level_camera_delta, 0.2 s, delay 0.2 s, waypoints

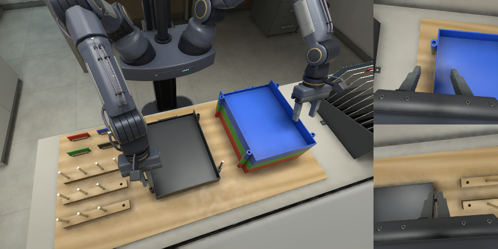R -107 610 167, 10 94 -33, -96 0 -28, 6. L 446 578 402, 12 91 -40, -96 0 -28, 60. Base. Camera 749, 2 85 52, 100 -3 0

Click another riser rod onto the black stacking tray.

R502508500500500500494 L500500500501500500500 B500501500
